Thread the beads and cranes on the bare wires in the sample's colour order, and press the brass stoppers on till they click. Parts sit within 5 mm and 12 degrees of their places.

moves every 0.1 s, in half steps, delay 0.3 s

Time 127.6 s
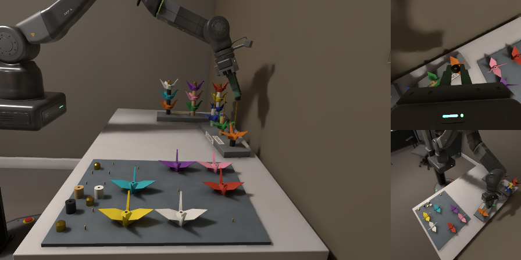C517 R541541487541591488471500404020e434447503

R498530500
R498540500
R496556501
R498568500
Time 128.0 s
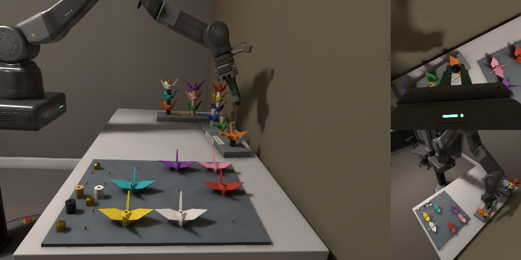C517 R541545487541591488471500404020e435449503

R498572500
R498568500
R498554498
R498538500
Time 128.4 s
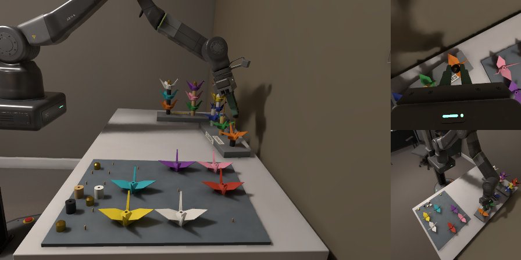C517 R541558487540591488471500404020e439454503

R498520500
R496512501
hold
hold
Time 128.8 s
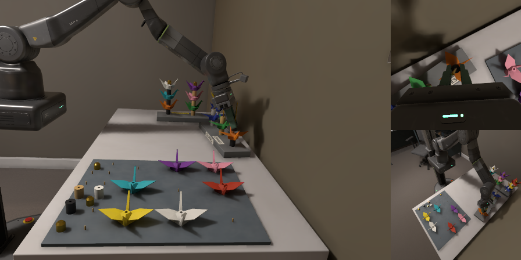C517 R541569487541591488471500404020e443461504

hold
R500498500500500500510
hold
R498498500
hold
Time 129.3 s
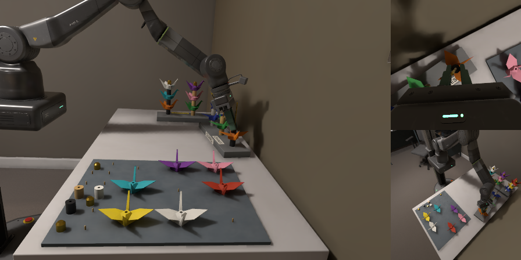C517 R541570487541591488471500404020e443462504

hold
hold
R498492500
R498482500
R498460500
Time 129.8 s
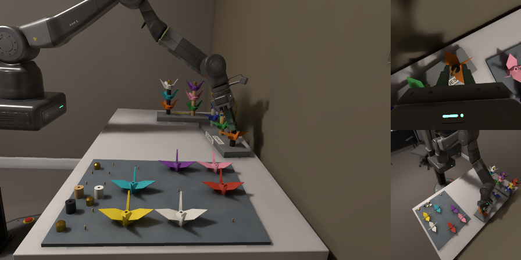C517 R541570487540591488471500404030e443462504

R498436500
R498412500
R498396500
R493396491500504500518
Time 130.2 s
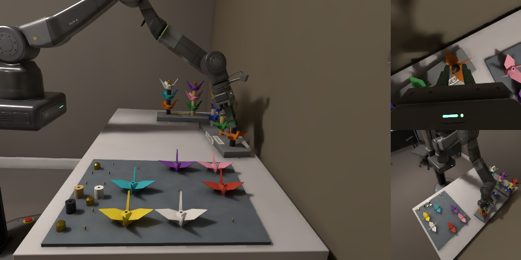C517 R541566487540591488471500404030e442460504

R485408478500508502500
R470436457503520506500
R453470435503538510500
R441498419506552511500
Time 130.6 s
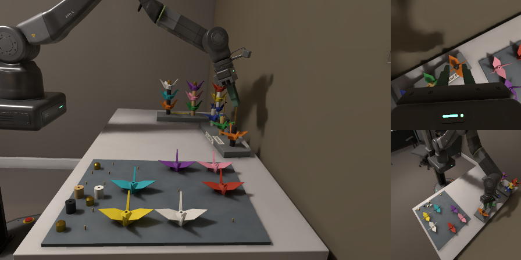C517 R540546486541591488470500404030e436449503

R436514412507560511500
R434520412509562511500
R434522414509564511500
R436524413511564509500
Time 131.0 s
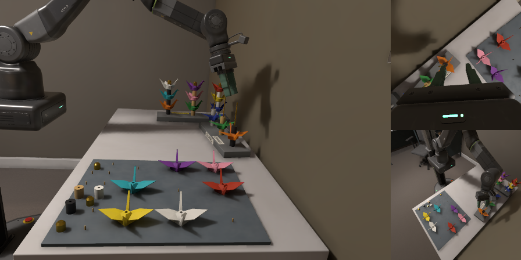C517 R531538473531593481447500415048e431443498

R437526415511562509500
R437526417513562506500
R437524419513562504500
R437524419515564504500
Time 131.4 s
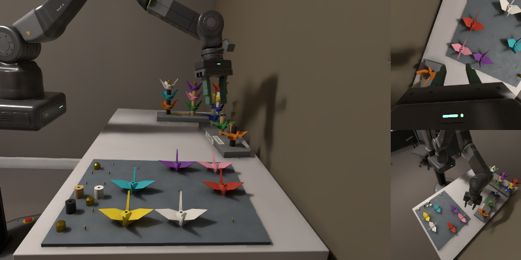C517 R518543454514597478414501449048e431443489

R439524419514564502500
R441524419514562498500
R441524419514562496500
R441524419514562496500
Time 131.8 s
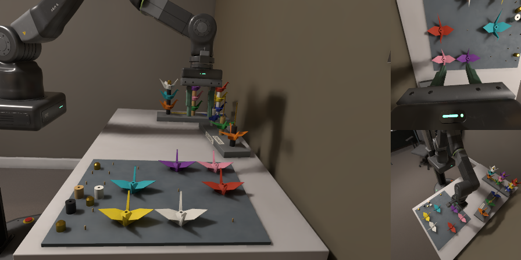C517 R505549436501599485400500493048e431445478

R443524421513562494500
R443524421513562492500
R443524421511562493500
R445522418509562491500
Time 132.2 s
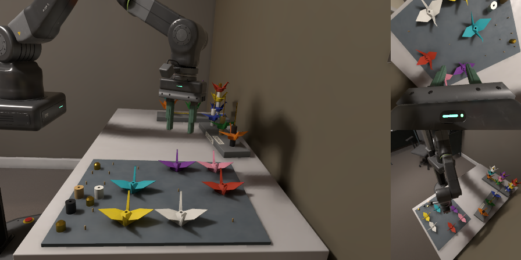C517 R492555418499600496408500540048e428446464

R445522418509562489500
R445524418506562487500
R447524416506562487500
R451526422504556487500
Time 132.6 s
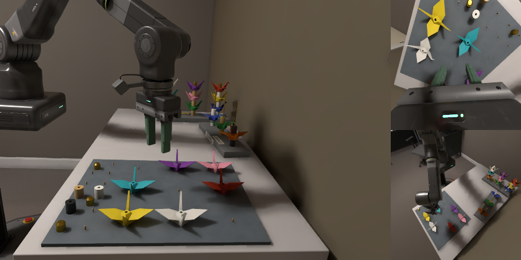C517 R481560401505600504436500577048e422448451

R455528431501546490500
R465528448499530492500
R478524467499514496500
R486520484500506498500
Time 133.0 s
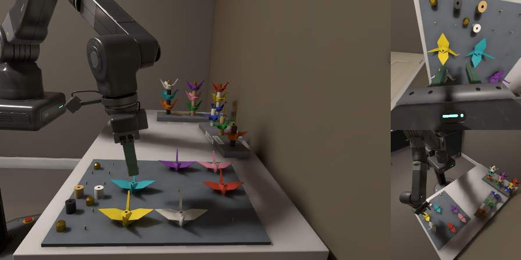C517 R470566383517598505476499597048e416450438

R493514495500502500500
R496506499
hold
hold
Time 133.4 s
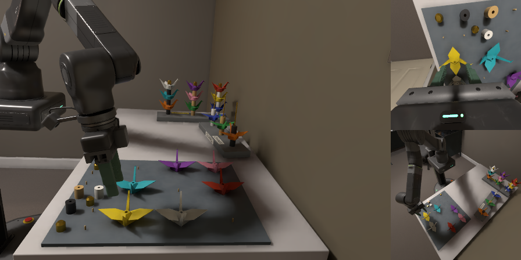C517 R464572374521598502491500600048e413454433

hold
hold
hold
R499498504
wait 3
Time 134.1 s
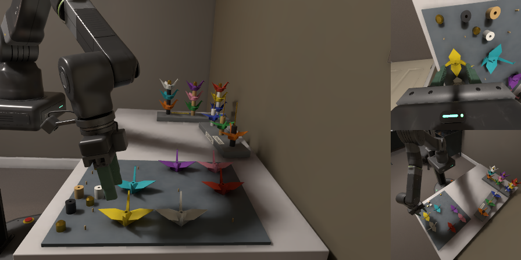C517 R464573374520598502491500600048e414454432

R500504500
R500514500
R500530498
R500542498
R500544498
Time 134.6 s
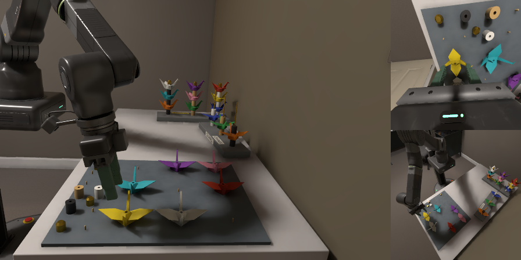C517 R464574374520598502491500600048e414455432

R500538500
R498528502
R498522502
R498512502
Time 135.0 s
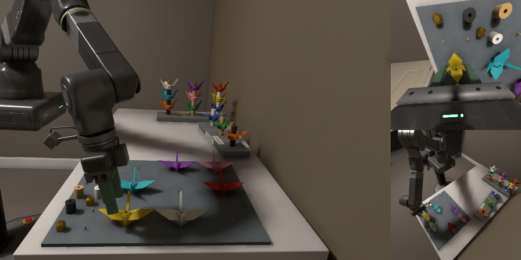C517 R465582373520598502491500600048e416460430

R498506500
R498502502
R498500502
R498498502500498500487
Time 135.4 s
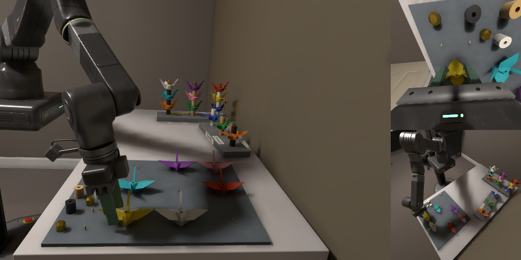C517 R465587373520598502491500600048e417464428

hold
hold
hold
hold
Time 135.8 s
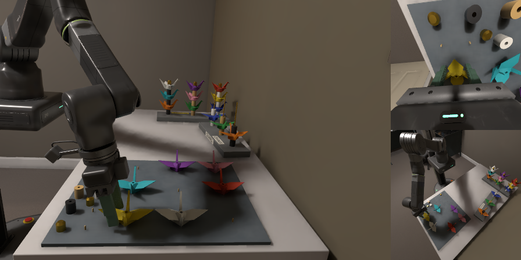C517 R465588373520598502491500600048e417464428

hold
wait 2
R498486502
R499472504
R502450516
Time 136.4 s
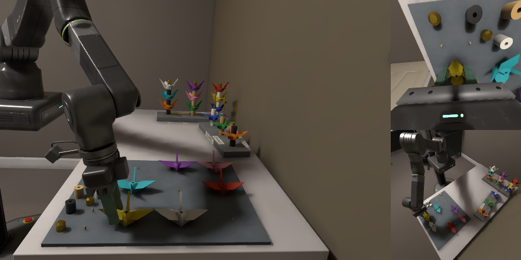C517 R465588373520598502491500600036e417464428

R508434531
R518434560
R525446587
R531458601500498500500
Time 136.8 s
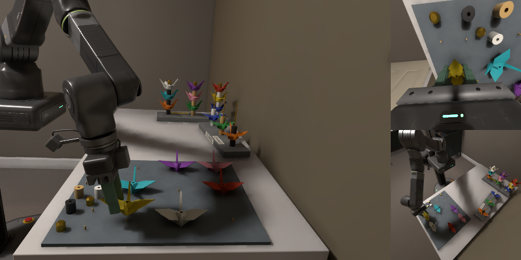C517 R465580375521598502491500600035e416460430

R532466605
R532472607500498500500
R532474607500496500500
R532474607
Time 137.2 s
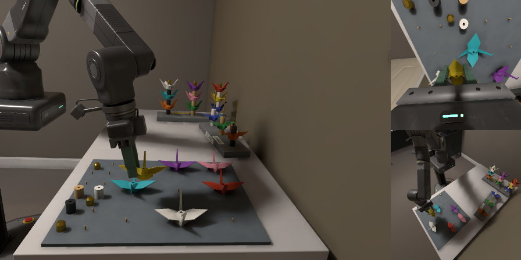C517 R471570394520598502490500599035e417448442

R534472605
R532474605500496500500
R532474607
R532474607
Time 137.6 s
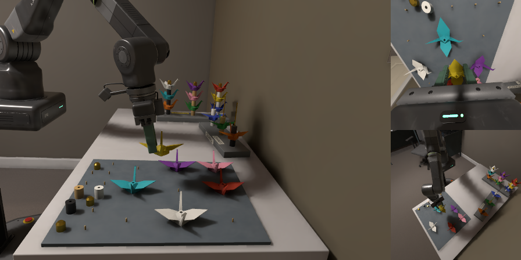C517 R479564417520598502488500599035e419440457

R534472605502498500500
R532472605502496500500
R532474607
R532474607500498498500
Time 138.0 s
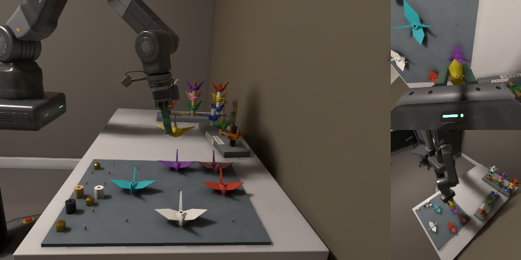C517 R486559439520598502486500599035e420435471

R534472607500496498500
R532474607
R532474605500498500500
R532474605500496500500
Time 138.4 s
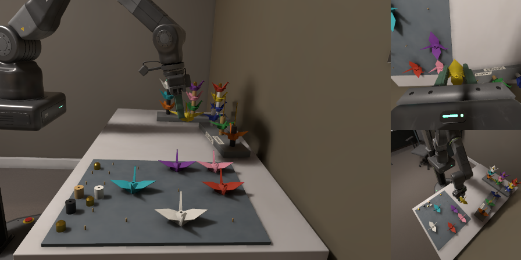C517 R493554462521598503484500599035e420432484

R532474605
R532474605
R532474605502498500500
R532474605502496500500
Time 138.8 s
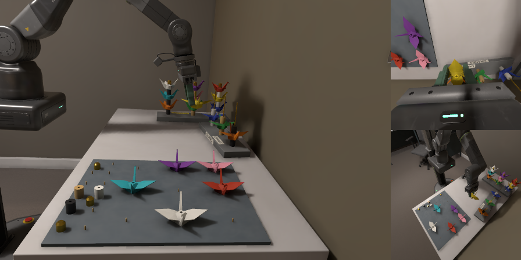C517 R501548485520598503482501598035e420431496

R534474605500496500500
R534474605
R532474605502498500500
R532476605502496500500
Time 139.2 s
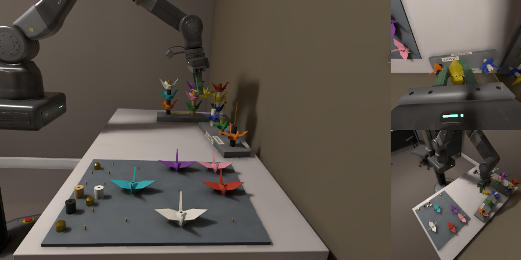C517 R508543507520598504480500598035e420432507

R532480603
R530490593500498498500
R524498578
R517506554
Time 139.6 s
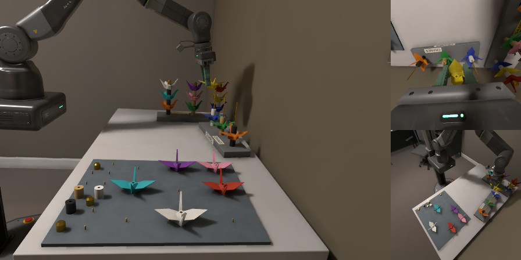C517 R516538530520598504478500598035e422436518

R511508535
R504510516
R499508506
R498506500
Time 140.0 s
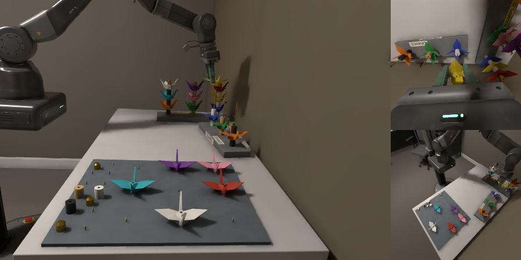C517 R521538545520598504478501597035e425442527

hold
hold
hold
hold
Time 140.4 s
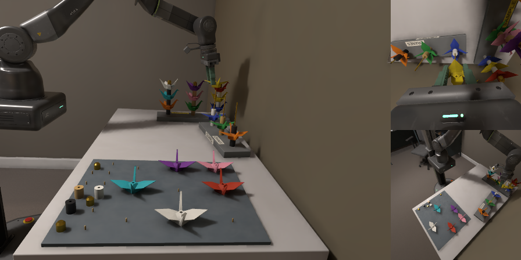C517 R521540547520598504477501597035e426444528

hold
R497498494
hold
hold
R498498498
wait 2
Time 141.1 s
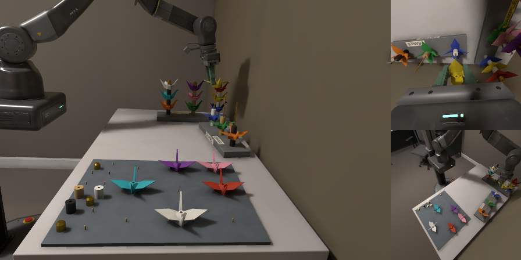C517 R521540547520598504478500597035e426444528

R500502498
R500508498
R500514498
R498514498
R498518498
R498524498
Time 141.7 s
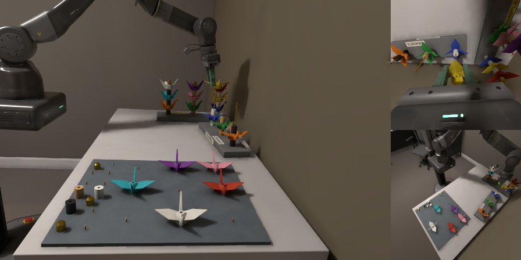C517 R521542546520598504477500597035e426445528

R498534498
R500544498
R498556498
R498562498
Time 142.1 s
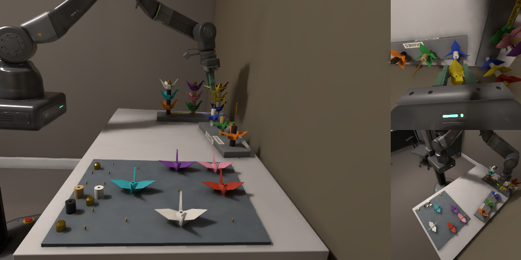C517 R521547546520598504477500597035e428446529

R498554498
R498538498
R498524498
R498512498
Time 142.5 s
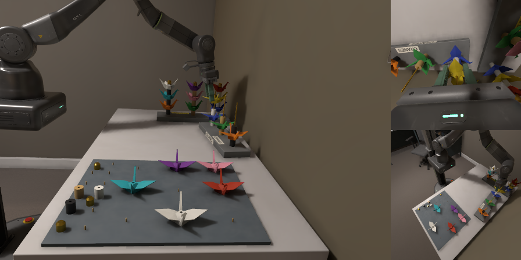C517 R521559546520598504477500597035e431452530

R498504500
hold
hold
hold
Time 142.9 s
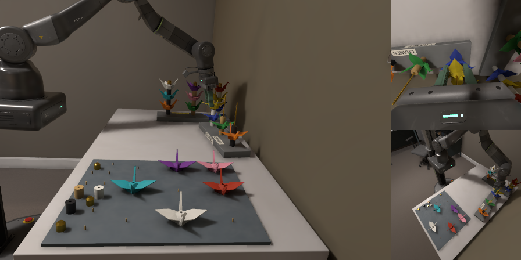C517 R521564546520598504477500597035e433455531

R500498498500500500513
hold
hold
hold
R498494498
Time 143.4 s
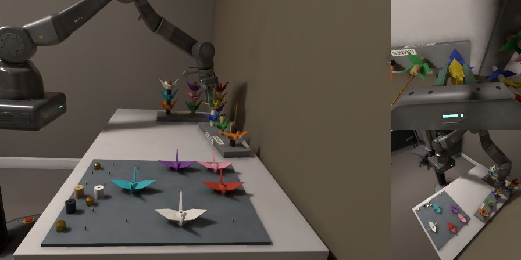C517 R521564546520598504477501597035e433455531

R498482498
R498462498
R498438498
R497420494
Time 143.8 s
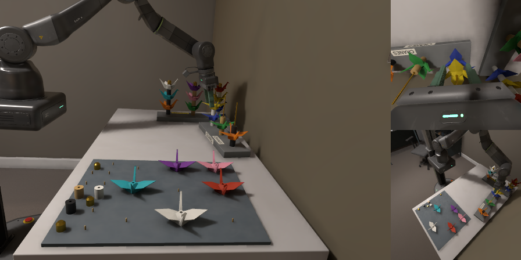C517 R521563546520598504477501597048e433455531

R496416486
R498430466
R495458434
R494488408500502500500
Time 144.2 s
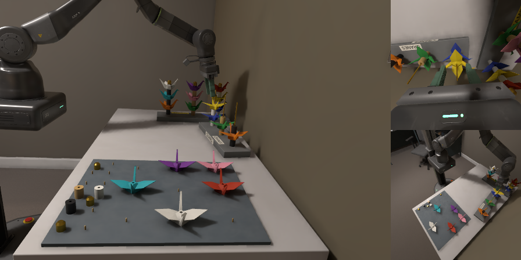C517 R521550546521598504477501597048e430449529

R492510394500504500500
R492522390500504500500
R494528390500504500500
R494530390500506500500
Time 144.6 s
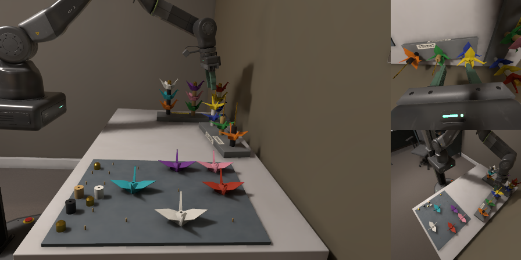C517 R521543531521598504478501598048e427442522

R492530390500506500500
R492530390500504500500
R492530392500504500500
R492530392500504500500
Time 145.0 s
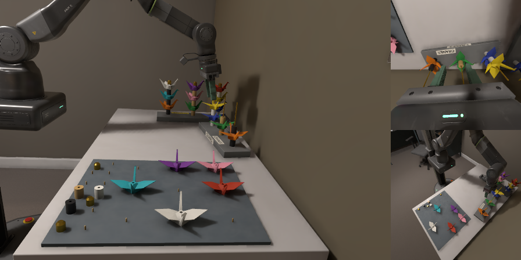C517 R519549507521598504482500598048e429442510

R492528392500504500500
R492528392500506500500
R494530392
R494530392498504500500
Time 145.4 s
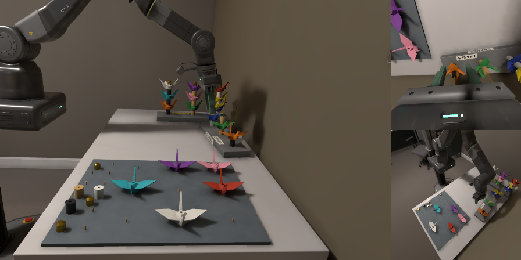C517 R518556484521598504485500599048e432444499

R492530392498506500500
R493530400
R495532414500504498500
R495532434
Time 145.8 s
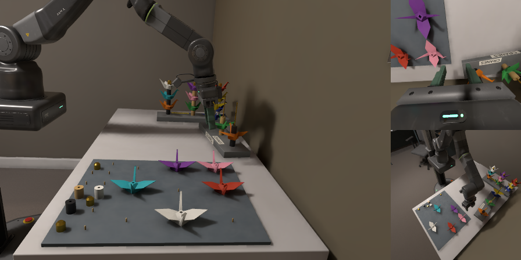C517 R517563460520598503488500599048e435449486

R495528458
R497520478
R499514492
R498508498
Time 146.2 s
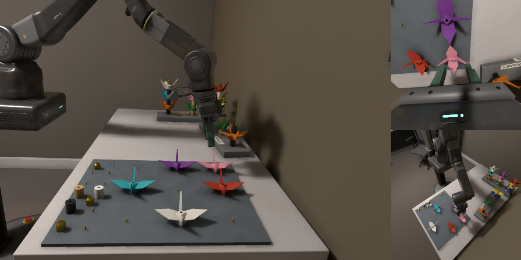C517 R516570443521598502490500600048e437455475

hold
hold
hold
hold
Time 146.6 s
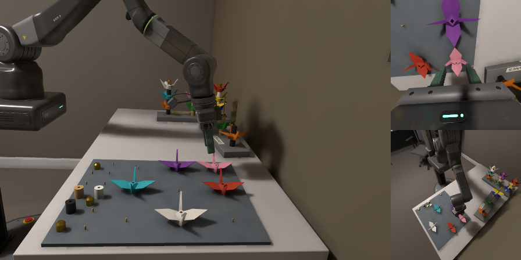C517 R516573441521598502491500600048e439458473

hold
R499498504
R499498506
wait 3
R498506500
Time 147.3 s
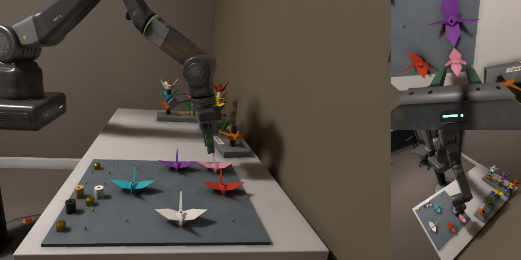C517 R516573441521598502491500600048e439458473

R498514500
R498530500
R498542500
R498544500
R498536500
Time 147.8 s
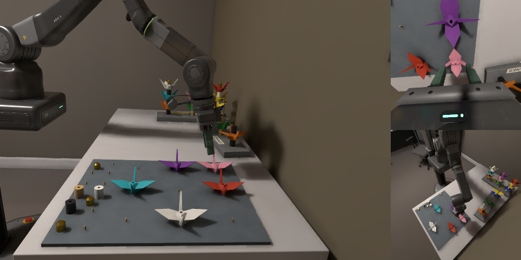C517 R516575441521598502491500600048e439459473

R498526500500500500500
R498522500
R498514502
R498506502
